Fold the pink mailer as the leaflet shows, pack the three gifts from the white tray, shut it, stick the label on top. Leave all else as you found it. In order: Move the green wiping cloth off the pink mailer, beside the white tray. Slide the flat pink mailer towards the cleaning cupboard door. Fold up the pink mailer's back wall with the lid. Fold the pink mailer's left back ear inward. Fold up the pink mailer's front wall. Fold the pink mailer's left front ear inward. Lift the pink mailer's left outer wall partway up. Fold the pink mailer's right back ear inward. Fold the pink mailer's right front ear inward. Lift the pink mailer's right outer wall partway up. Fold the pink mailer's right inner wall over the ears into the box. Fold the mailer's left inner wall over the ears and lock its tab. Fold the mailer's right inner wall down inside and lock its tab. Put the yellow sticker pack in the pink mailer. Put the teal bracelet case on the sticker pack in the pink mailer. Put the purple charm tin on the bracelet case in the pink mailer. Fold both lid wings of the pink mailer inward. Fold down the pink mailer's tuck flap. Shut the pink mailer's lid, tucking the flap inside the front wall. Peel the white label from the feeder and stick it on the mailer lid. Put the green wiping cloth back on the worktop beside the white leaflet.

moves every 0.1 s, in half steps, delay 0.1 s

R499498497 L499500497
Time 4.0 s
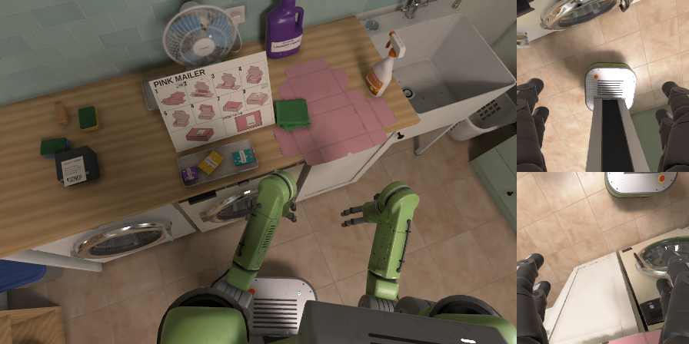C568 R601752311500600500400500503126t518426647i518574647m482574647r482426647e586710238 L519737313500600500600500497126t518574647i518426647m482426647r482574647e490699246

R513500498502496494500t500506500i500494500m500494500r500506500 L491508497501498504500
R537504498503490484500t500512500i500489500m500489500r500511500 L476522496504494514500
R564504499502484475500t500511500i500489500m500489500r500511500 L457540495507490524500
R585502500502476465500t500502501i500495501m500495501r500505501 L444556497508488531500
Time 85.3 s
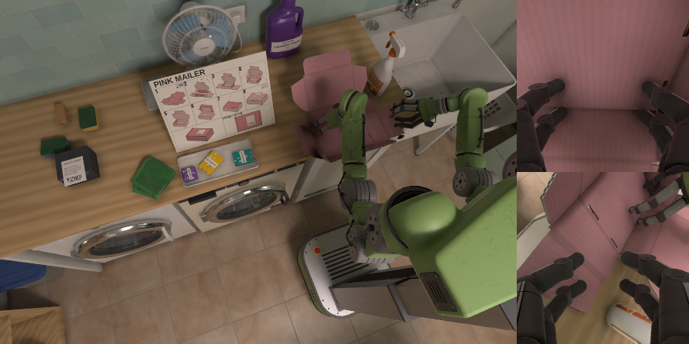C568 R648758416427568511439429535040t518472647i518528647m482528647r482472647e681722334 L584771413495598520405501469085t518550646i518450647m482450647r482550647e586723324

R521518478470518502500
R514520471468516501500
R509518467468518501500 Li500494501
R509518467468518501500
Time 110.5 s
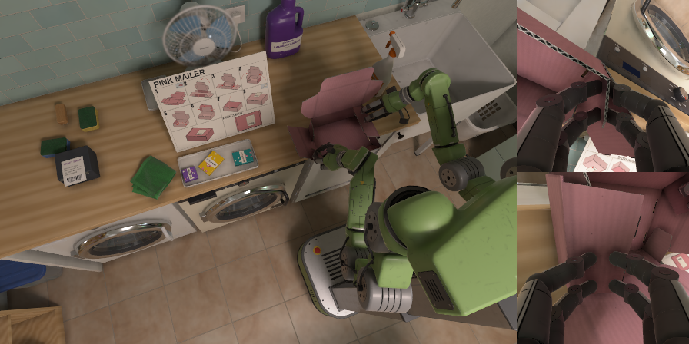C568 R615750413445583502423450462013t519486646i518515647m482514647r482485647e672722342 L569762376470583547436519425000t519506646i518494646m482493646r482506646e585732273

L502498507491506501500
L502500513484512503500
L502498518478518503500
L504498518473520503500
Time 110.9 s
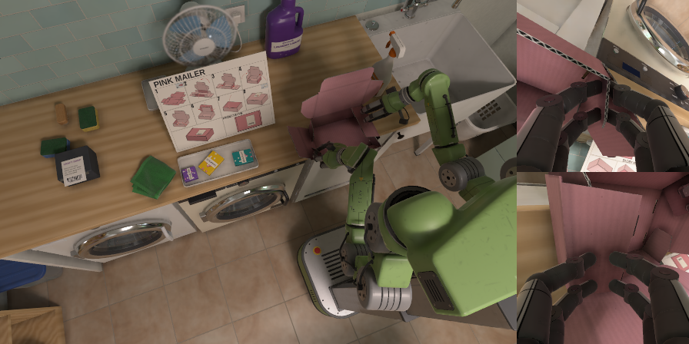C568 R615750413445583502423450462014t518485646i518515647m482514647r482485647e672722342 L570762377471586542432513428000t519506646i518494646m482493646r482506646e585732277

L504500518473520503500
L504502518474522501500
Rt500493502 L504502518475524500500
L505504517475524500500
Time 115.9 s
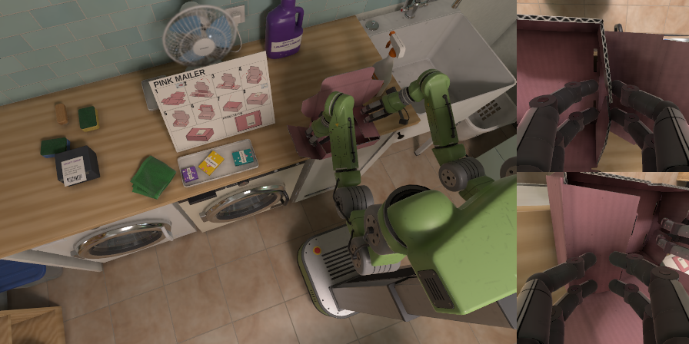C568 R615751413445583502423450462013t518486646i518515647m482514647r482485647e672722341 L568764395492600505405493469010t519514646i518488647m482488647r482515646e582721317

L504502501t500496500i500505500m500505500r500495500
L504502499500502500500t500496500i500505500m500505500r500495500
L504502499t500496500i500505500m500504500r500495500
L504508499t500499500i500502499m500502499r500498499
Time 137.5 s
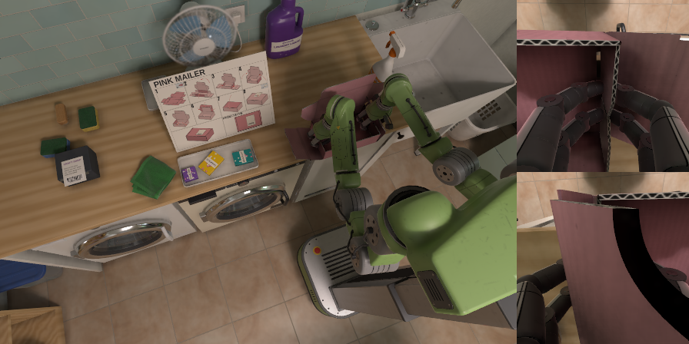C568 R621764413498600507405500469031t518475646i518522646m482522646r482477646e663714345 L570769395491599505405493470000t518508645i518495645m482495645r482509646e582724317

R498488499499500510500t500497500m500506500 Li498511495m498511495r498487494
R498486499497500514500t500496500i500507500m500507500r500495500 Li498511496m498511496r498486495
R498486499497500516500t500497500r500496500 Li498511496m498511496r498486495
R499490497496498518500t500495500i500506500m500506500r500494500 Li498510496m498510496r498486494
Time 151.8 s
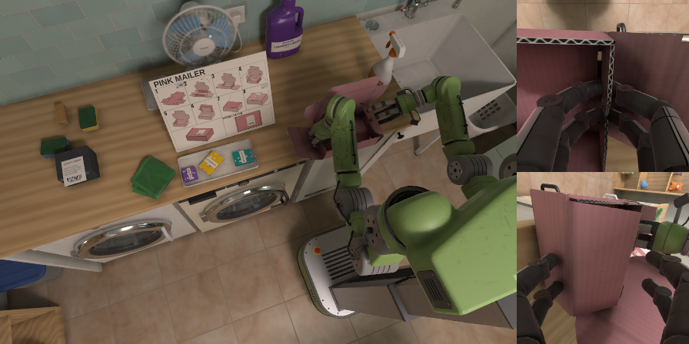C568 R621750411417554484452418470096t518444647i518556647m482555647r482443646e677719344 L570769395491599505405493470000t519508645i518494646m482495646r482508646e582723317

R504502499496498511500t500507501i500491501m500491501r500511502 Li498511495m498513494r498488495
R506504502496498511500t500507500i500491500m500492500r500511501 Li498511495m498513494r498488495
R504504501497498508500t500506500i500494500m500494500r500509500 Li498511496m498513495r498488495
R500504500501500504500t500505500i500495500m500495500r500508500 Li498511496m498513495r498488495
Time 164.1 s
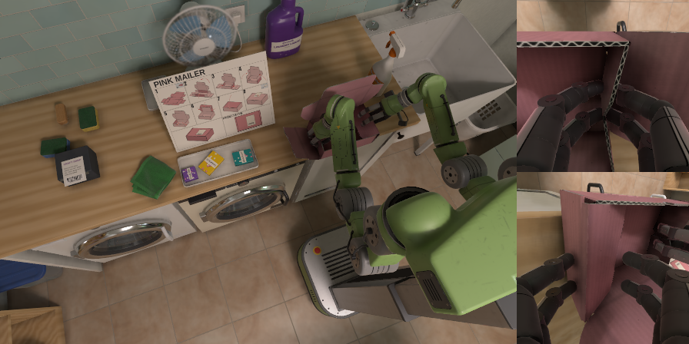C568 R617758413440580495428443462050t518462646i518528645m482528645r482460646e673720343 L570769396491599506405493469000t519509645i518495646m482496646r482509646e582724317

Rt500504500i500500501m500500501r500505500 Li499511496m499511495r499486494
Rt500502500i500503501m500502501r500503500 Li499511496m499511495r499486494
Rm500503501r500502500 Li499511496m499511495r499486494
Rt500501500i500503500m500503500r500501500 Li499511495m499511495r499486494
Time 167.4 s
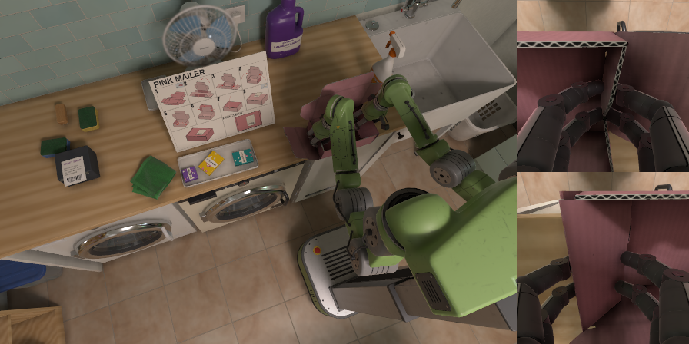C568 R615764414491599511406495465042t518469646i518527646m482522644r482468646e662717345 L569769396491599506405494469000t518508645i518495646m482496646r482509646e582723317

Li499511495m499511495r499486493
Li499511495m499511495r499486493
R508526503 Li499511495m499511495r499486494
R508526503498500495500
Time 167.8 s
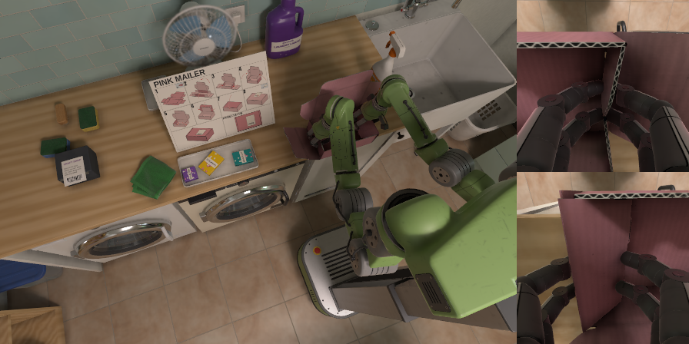C568 R615764414493599511406497465042t518470646i518527646m482522643r482469645e661717346 L569769396491599506405494469000t518508645i518495646m482496646r482510646e582724318

hold
Rt500507499i500486497m500491500r500511499 Li499511495m499511495r499485494
Rt500506499i500488497m500493500r500508499 Li499511495m499511495r499485493
Rt500503500i500492499m500497502r500504500 Li499511495m499511495r499485493
Rt500502500i500493499m500498502 Li499511495m499511495r499485493
Li499511496m499511495r499485494
Rr500504500 Li499511496m499511495r499485494
Rr500503500 Li499511496m499511495r499485494
Ri500493499m500498502 Li499511495m499511495r499485493
Rm500499502 Li499511495m499511495r499485493
Rt500502500i500494499r500503500 Li499511495m499511495r499485493
Li499511495m499511495r499486493
Li499511496m499511495r499486494
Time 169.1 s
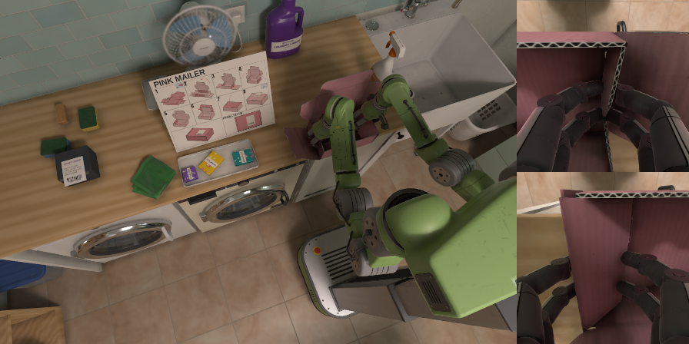C568 R615764414493599510406497465043t518469646i518528646m482523643r482468646e662717346 L569769396491599506405494469000t518508645i518494646m482496646r482510646e582724317

Li499511496m499511495r499486494
Ri500493499m500498501 Li499511495m499511495r499486494
R506520500498500499500t500503499m500497501r500504499 Li499511495m499511495r499485494
R503512499499500504500 Li499511495m499511495r499485494
R501504498497500508500i500494500m500499502 Li499511496m499511495r499486494
R499498497494500511500t500501500i500500501m500505502r500501500 Li499511496m499511495r499486494
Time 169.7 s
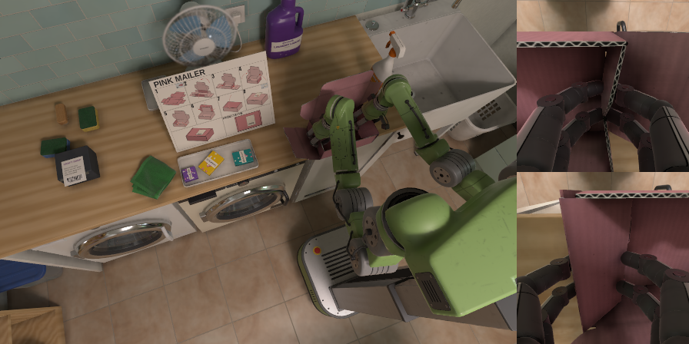C568 R615764414489599510407493465043t518468646i518528646m482523644r482468646e662717345 L569769396491599506405494469000t518508645i518495646m482496646r482510646e582724317

R497494497494498517500t500497501i500506500m500511502r500498501 Li499511496m499511495r499485494
R497490497493496525500t500499501i500505500m500509502r500500501 L501512496i499511495m499511495r499485493
R498488495493496527500t501496500i500508500m500509501r500497500 Li499511495m499511495r499485493
R499490497493496525500t501499500i500504500m500504500r500500499 L501510496i499511495m499511495r499485493
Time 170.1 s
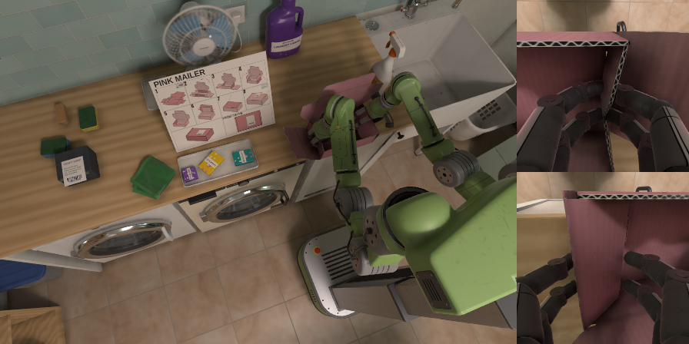C568 R615762414475597505409478464052t518465647i518532647m482532647r482464647e665718345 L570769396491599506405494469000t519508645i518495646m482496646r482510646e582723317

R499492497495496521500t501498500i500504500m500504500r500499500 L501508496i499511496m499511495r499486494
R497494497498498516500m500503500r500501500 Li499511496m499511495r499486494
Rt500501499r500502500 Li499511496m499511495r499486494
R495498496501500504500t500500499i500499500m500499500r500501500 Li499511495m499511495r499486494
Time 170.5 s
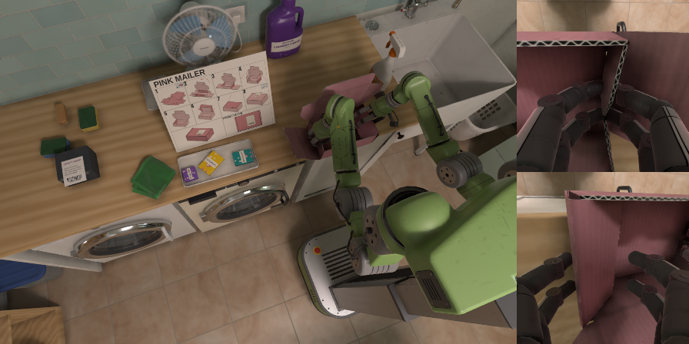C568 R614761413462592501414465463061t519460647i518537647m482536647r482459647e668718344 L570769396491599506405493469000t519508646i518494646m482496646r482510646e582723317

R495498496499500504500t500505499i500493499m500492499r500507499 L501508496i499511495m499511495r499485494
Rt500510499i500487498m500486498r500514498 Li499511495m499511495r499485493
Rt500514498i500484497m500484496r500519497 Li499511495m499511495r499485493
R495500496t500510499i500491498m500491498r500514498 Li499510495m499510495r499485493
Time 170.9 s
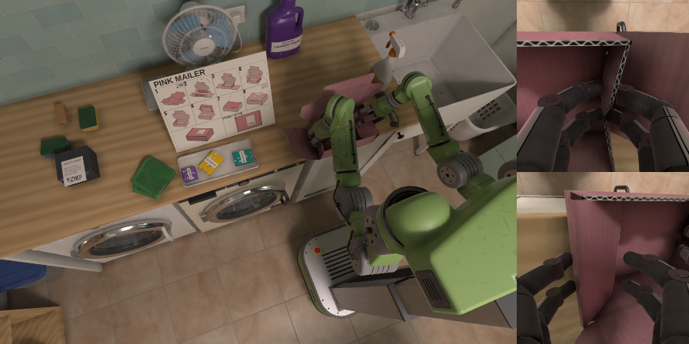C568 R614760413460592501414463463050t519462646i518528645m482527646r482462646e669718343 L570769396491599506405493469000t519509646i518495646m482496646r482510646e582723317

Rt500508500i500496500m500496500r500511499 Lt500489495i499510496m499510495r499485494
Rt500504500i500502501m500502501r500506500 Li499510496m499510496r499485494
Rt500502501i500505502m500505502r500504501 Lt500490495i499509496m499509496r499487494
Rt500502500i500506501m500506501r500503500 Lt500492497i499506498m499506498r499489496
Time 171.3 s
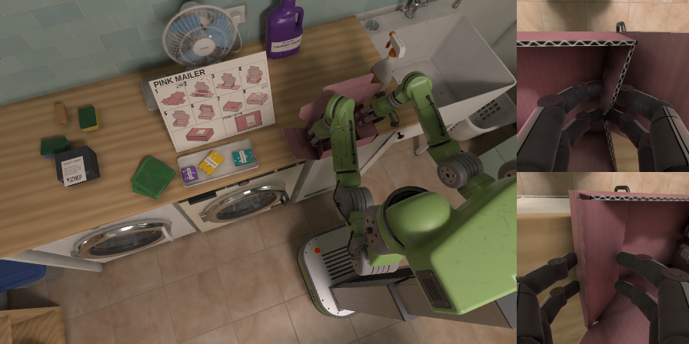C568 R614760413461592501414464463041t519466646i518523645m482522645r482465646e669718343 L569769396491599506405493469000t519509646i518495646m482496646r482510646e582723317

Rt500502500i500505501m500505501r500503500 L503510497t500494497i499505498m499505498r499491496
Ri500504501m500504501r500503500 L503514497499500497500t500495498i499504499m499504499r499492497
Rt500503500 L501520496499498496500m499503499r499493498
L501524496498498495500t500496499i500503499r499494498
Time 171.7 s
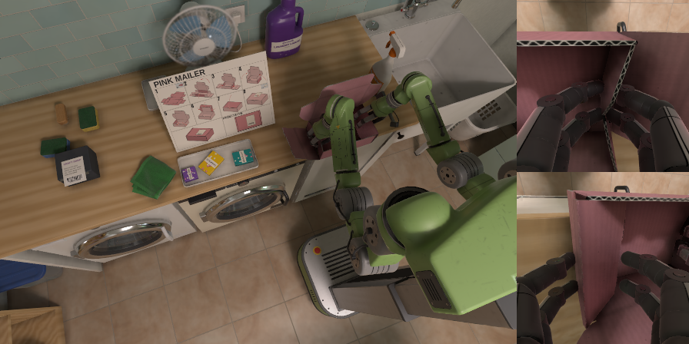C568 R614760413460592501414464463049t519463647i518529646m482528646r482462647e669718343 L570769396492600506405494469000t519509646i518494646m482495646r482510646e582723317

Rt500503500i500501500m500502500r500503500 L501524496498498495500r499495498
Ri500501500 L499522496498498493500t500497499m500503499r499495498
L499522496498498493500i500502499m500502499r499496499
Rt500503499i500501500 L499520496498498495500t500499500i500501500m500501500r500498500
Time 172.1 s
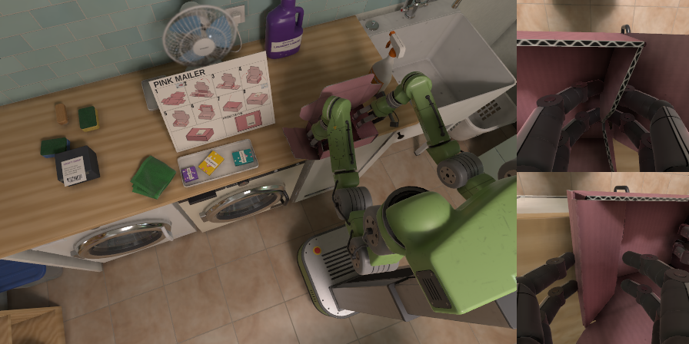C568 R614761413460592501415463463051t519463647i518530647m482530646r482462647e669718343 L570772396496600505405498468000t518509646i518494646m482495646r482510646e582724317

L499522496498498495500t500501500i500500501m500501500r500500501
L501524496i500498501m500499500r500501500
L501526496t500502501i500497501m500498500r500502500
L501528496t500503501i500496501m500497500
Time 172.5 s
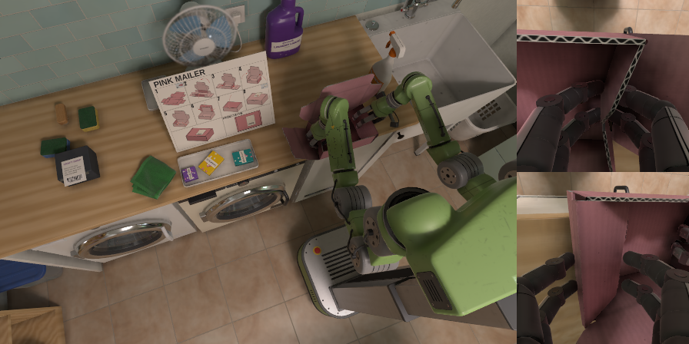C568 R614760413460592501415463463052t519463647i518530647m482530646r482461647e669718343 L570772396498600504406499467000t518510645i518494645m482494646r482512646e581723319

Lt500504501i500494501m500495500r500503500
Lt500505502i500493502r500504500
Lt500506502m500494501
Li500492504r500505501
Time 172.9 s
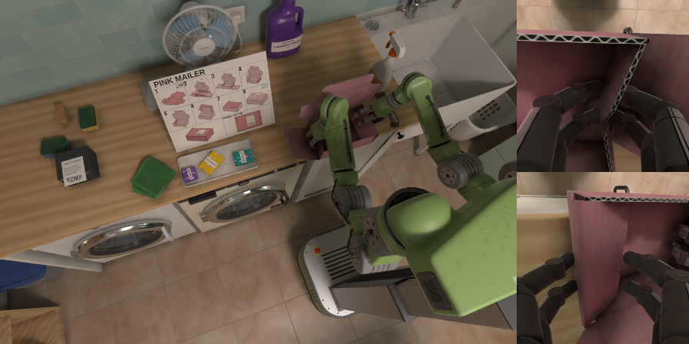C568 R614760413460592501415463463052t519463647i518530647m482530646r482461647e669719343 L570772396498600503406499467001t518510644i518493644m482492645r482513645e581723319

Lt500507503i500491504m500495502
Lt500508504i500490504m500494502r500505501
Lt500510504i500489505m500491503r500505502
Lt500505503i500496503m500499501r500501501
Lt500503502i500498502m500501500r500498500
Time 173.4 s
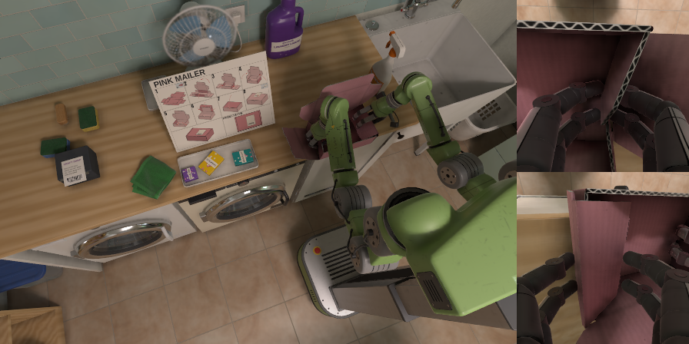C568 R614760413460592501415463463052t519463647i518530647m482530646r482461647e669719343 L570772396498600503406499467002t519511644i518493644m482491645r482515645e581723319

Li500498501
hold
hold
R496500501
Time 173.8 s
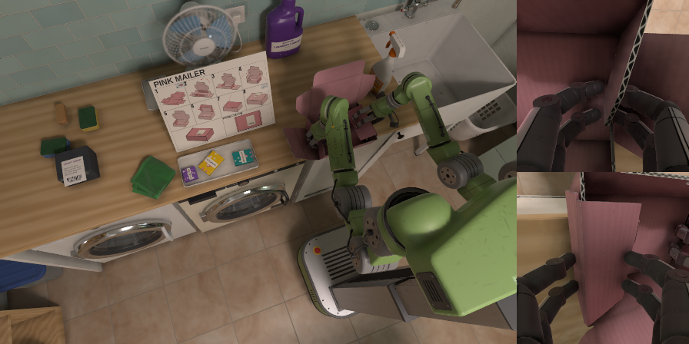C568 R614760413460592501415463463052t519463646i518531647m482530646r482462647e668719343 L570772396498600504406499467002t519511644i518493644m482491645r482515645e581723319

R494500500
R492500497
R492500497
R492500499
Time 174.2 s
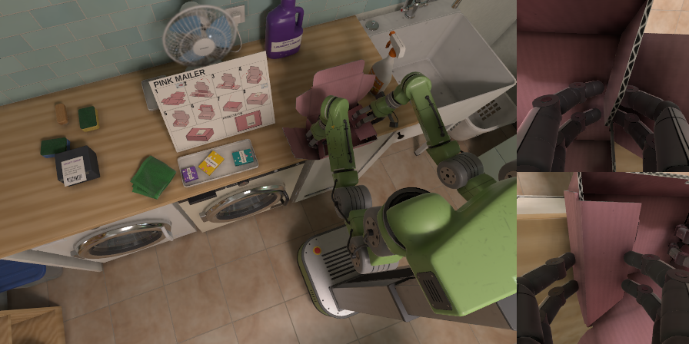C568 R613760413460592501415463463052t519463646i518531647m482530646r482462647e668718343 L570772396498600504406499467002t519511644i518493644m482491645r482515645e581723319

R492500499
hold
hold
L500510494499500502500t500500501i500503500m500505499r500493499
L500494494499500504500t500496499i500508497m500510496r500488496
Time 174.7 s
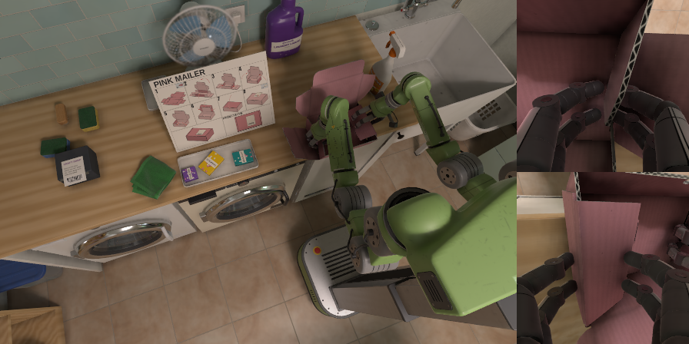C568 R613760413460592501414463463053t519462646i518531647m482530646r482461647e668718343 L570772396498600504406499467002t519511644i518493644m482491645r482515645e581723319

L495480496499500504500t500495499i500509497m500511496r500488496
L493470495t500493498i500508497m500509496
L496474494r500492496
R502502494 L497486497m500505498r500492497
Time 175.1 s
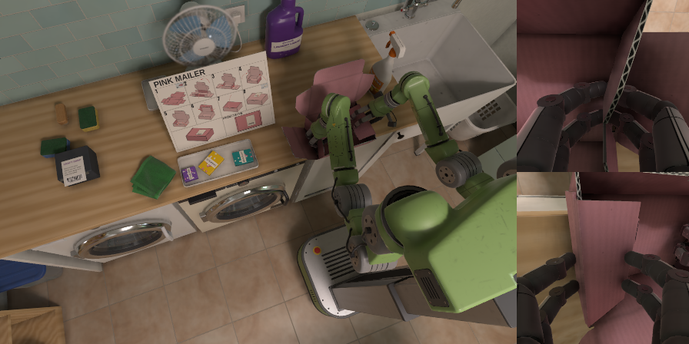C568 R612760413460592501415463463052t519464646i518532646m482530646r482463647e668718343 L569769396495600502406496467000t519509644i518498643m482499643r482508644e581722319

L498492499i500507497m500506497
Lt500495498i500508496m500507497r500491496
Lm500508497
Lr500491496
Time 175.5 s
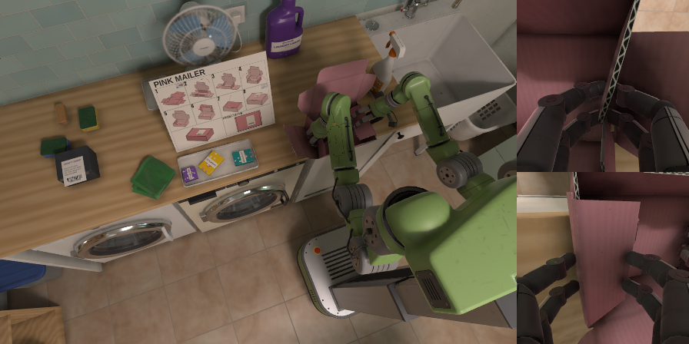C568 R612760413460591501415463463053t519464646i518532646m482530646r482463647e668718343 L568767395495600502406496467000t519508644i518498643m482498643r482508644e581721319

L501502498
L501506498
L501510498i500508496
L501510498i500509496r500490496
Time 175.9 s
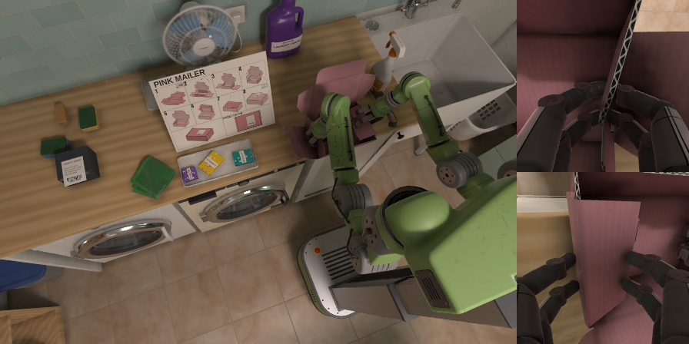C568 R612760413460591501415463463053t519464646i518533646m482530646r482463647e668718343 L568768395495600502406496467000t519508644i518498643m482499644r482508644e581721319

L501510498
L503508499r500491496
Lm500508496r500490496
hold
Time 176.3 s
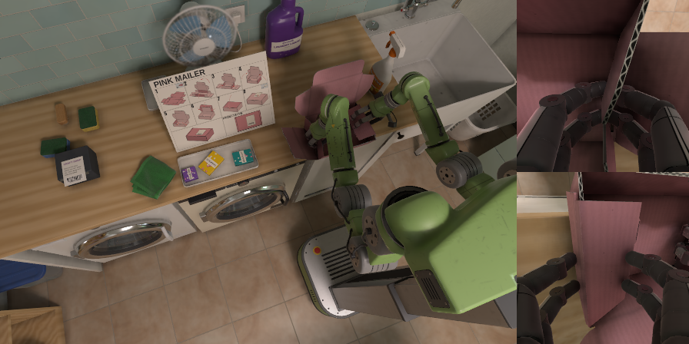C568 R612760413460592501415463463053t519464646i518533647m482530646r482464647e668718343 L568771395495600502406496467000t519508644i518499643m482499644r482508644e581722319

hold
R501500498499500504500 L496500494t500497499i500504498m500505498r500495498
R503498499497500508500 L492498493500498500500t500500499i500501500m500501500r500500499
R504496499497500509500 L493494495t500502500i500499500m500499500r500501500
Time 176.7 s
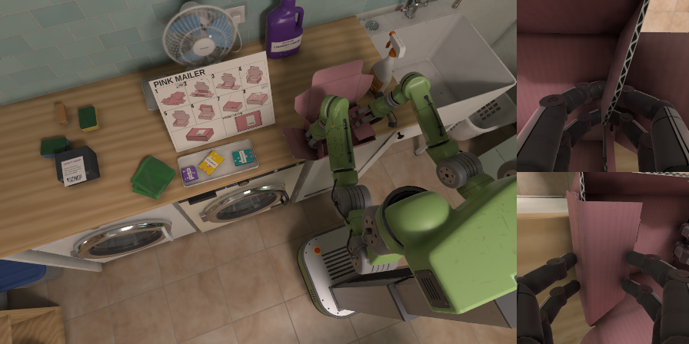C568 R612760413458591500415461464052t519465646i518533647m482530646r482464647e668718343 L568771395495600502406496467000t519507644i518499644m482499644r482508645e581723318

R504496499498500512500 L497492497t500503500i500499500m500498500r500502500
R504496499497500514500 L497484497t500502500i500498500m500497500r500502500
R504496499495500513500 L497478497t500503500i500497500m500496500r500503500
L497474497t500508501i500489501m500488501r500507500
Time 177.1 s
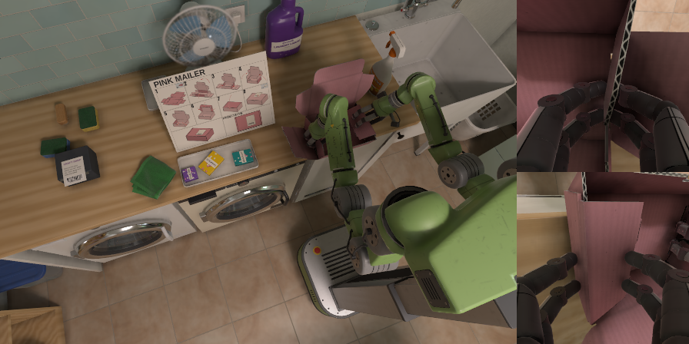C568 R613760413450587498419453465051t519465646i518532647m482530646r482465647e670719343 L567768395495600502406496466000t519511644i518497644m482497644r482511645e581722318

L497476497t500507503i500497503m500498503r500504502
Ri500499500 L497482497t500505503r500503502
L497488497t500504502i500501502m500502501r500502501
Rt500497501i500505500m500507501r500498500 Li500504500m500505500
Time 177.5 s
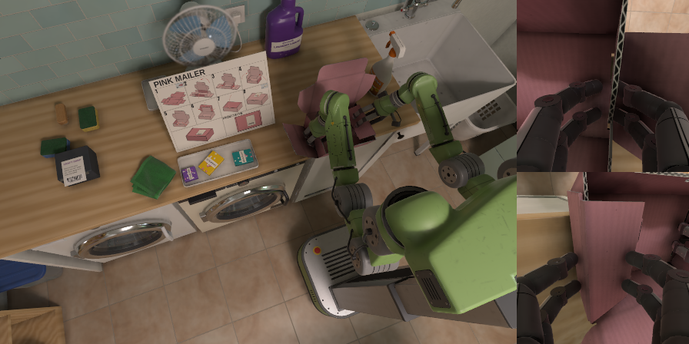C568 R613759413449586497420451465052t519466646i518533647m482530646r482465647e670719343 L566764394495600502406496466008t519516646i518492647m482492647r482516647e581719319

Rm500507500 Lt500498499i500505497m500505497r500493497
Rt500498500i500505499 L499498497t500493498i500510495m500510495r500486495
Lt500490496i500512493m500513493r500483493
Lm500509495r500488495
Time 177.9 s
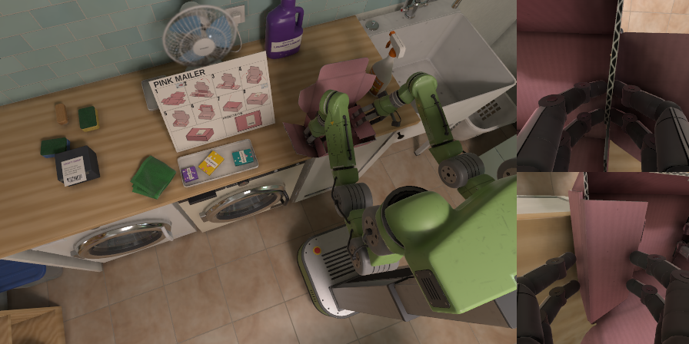C568 R613759413449586497420451465059t519463647i518538646m482536647r482463647e670719343 L566764394495600502406496466000t519513645i518499643m482499644r482511645e580719319

Lt500494498i500507497m500508496r500492497
L503500499t500495499r500492497
Ri500499500 L503502499t500496499
Ri500498501 L501504498i500508496m500509496r500489496
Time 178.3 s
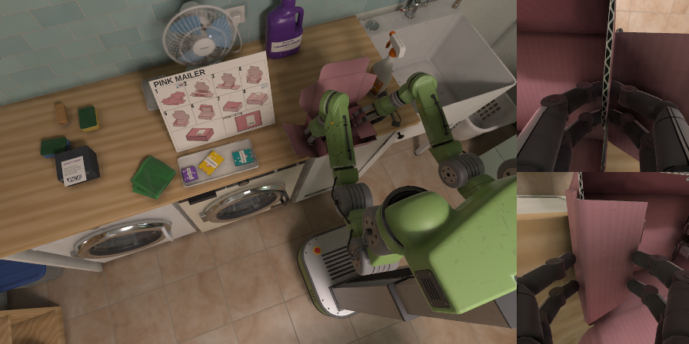C568 R613759413449586497420451465061t519463646i518540646m482537646r482463647e670719343 L566764394495600502406496466000t519510644i518500643m482500643r482509645e580719319

L501506498
Ri500497501 L501508498t500495498
L501510498r500488495
Ri500497500 L501510498
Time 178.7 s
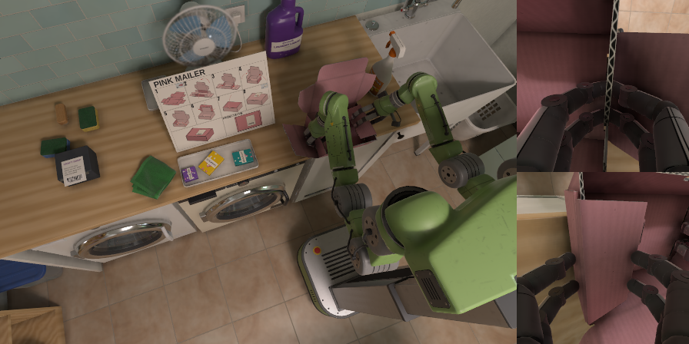C568 R613759413449586497420451465060t519463646i518539647m482537646r482463647e670719343 L566766394495600502406496466000t519510644i518501643m482500644r482509645e580720318

L501508498
Ri500496499 L501504498t500503502i500497502m500498501r500499500
Rt499500500i500495499 Lt500499500i500502499m500504498r500493497
Rr500500499 Lt500496499i500507497m500509496r500488495
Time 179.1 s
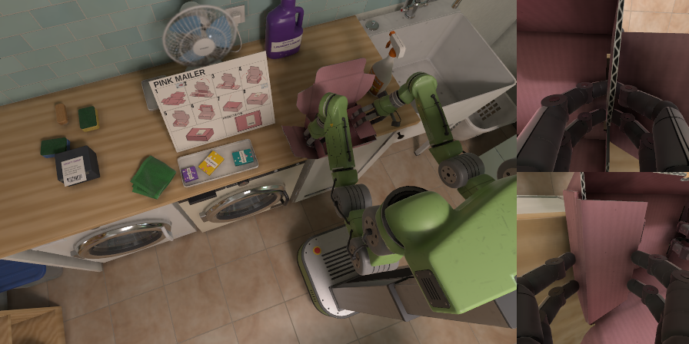C568 R613759413449586497420451465061t519463646i518540647m482537646r482463647e670719343 L566767394495600502406496466000t519511645i518500644m482498645r482511646e581721318

Ri500494499
Lm500510496
Ri500494499r500501500 Lt500496499i500507497r500488495
hold
R501500496i500493499 Lm500510495r500487495
Lt500497499i500505497m500509496r500489496
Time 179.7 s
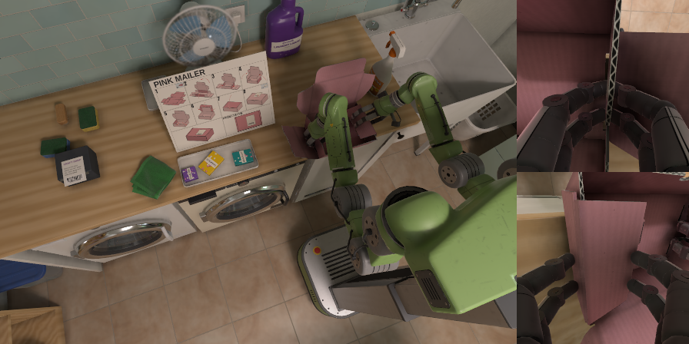C568 R613759413449586497420451465061t518462646i518539647m482537646r482462646e670719343 L566767394495600502406496466000t519509645i518501644m482499645r482510646e581721318

Rt501502500r500502500
Ri500492499 Li500506498
Rt501502500
R501500498t500502500 L501502498
Rt500502500 L501506498i500506497
Rt500502501i500491499r500502501 L501508498t500496499
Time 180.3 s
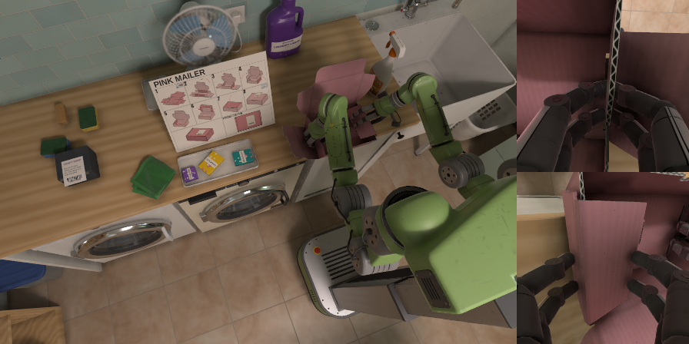C568 R613759413449586497420451465060t519462646i518539647m482537646r482462646e670719343 L566768394495600502406496466000t519509645i518501645m482498645r482510646e581721318

L501508498
Ri500490499 L501508498
Rr500503500 L501508498m500510496r500488496
Ri500489499 L503506499i500506497
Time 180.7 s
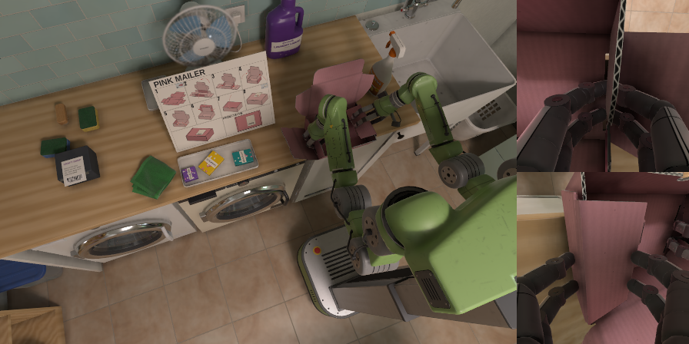C568 R613759413449586497420451465061t519462647i518539647m482537646r482462647e670719343 L566770394495600502406496466000t519509645i518502644m482498645r482510646e581722318

hold
Rt500502499 L501500498r500488495
Ri500488498 Lt500496498
Li500507497m500511495
Ri500487498r500502499 Lt500498500i500503499m500505498r500494498
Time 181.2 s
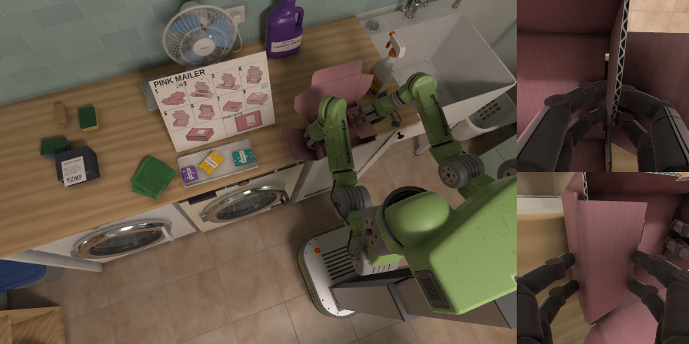C568 R613759413449586497420451465061t519462647i518539647m482537646r482463647e670719343 L566771394495600502406496466000t519509645i518502645m482498646r482510647e581722318

Rt500503500 Lt500500501i500500499m500501500r500500501
Ri500486498 Lt500501500i500499500m500499500r500501500
Lt500502500i500499500m500498500r500502500
Lt500503499i500498499m500498499r500503499
Ri500485497r500503500 Lt500504500i500497500m500498500r500504500
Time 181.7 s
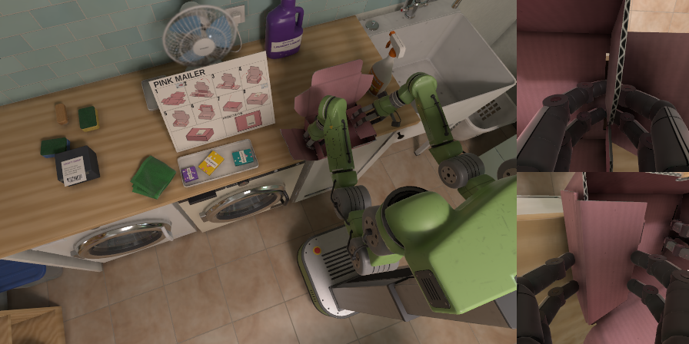C568 R613759413449586497420451465061t519463647i518539647m482537646r482463646e670719343 L566771394495600502406496466000t519510645i518499645m482496647r482511647e581722318

Lt500512501i500486501m500488500r500510500
Lt500519502i500480502m500482501r500516500
Ri500484497 Lt500520501i500482501m500484500r500516499
Lt500517501r500511499
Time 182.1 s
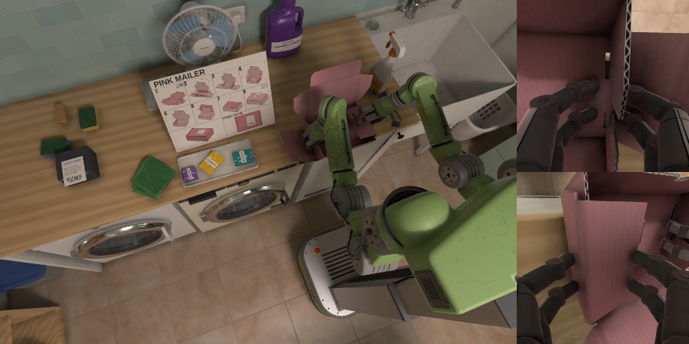C568 R613759413449586497420451465061t519462647i518539647m482537646r482463646e670719343 L566771394495600502406496466021t519521645i518485646m482484647r482522647e581722318

Lt500512501r500501500
Ri500483496 Lt500500501r500497500
Rt499503499 Lt500493501r500496501
Lt500490500r500496500
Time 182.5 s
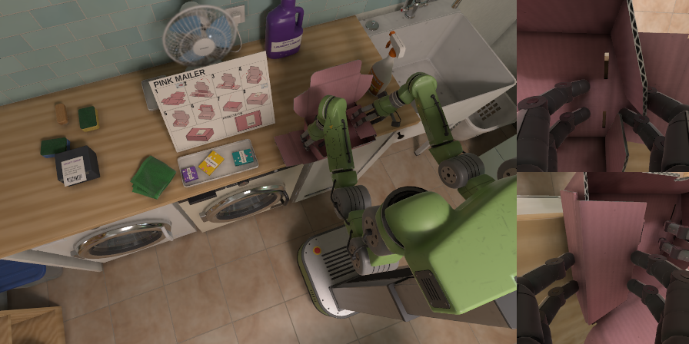C568 R613759413449586497420451465060t519462647i518539647m482537646r482462646e670719343 L566771394495600502406496466039t519532646i518478646m482477646r482527646e581722318

Ri500483496 Lt500497499i500505499m500506499r500494499
Rt500505500 L502500501t500495498i500511497m500511497r500487497
Ri500483497 Lt500493498i500519495m500519495r500484495
Lt500493498i500515496
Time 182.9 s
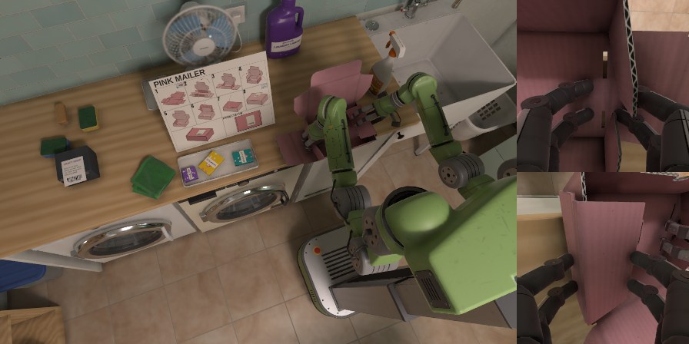C568 R613759413449586497420451465060t518461646i518538646m482537646r482462646e670719343 L566771394495600502406496466024t519524645i518484645m482484645r482518645e581722318

Rt501506500r500504500 Lt500494499r500492498
Lt500498500i500502500m500502500r500499501
R501500498r500505500 Lt500500501i500498502m500499502r500502502
L503498499t500501501i500496503m500498502r500502502
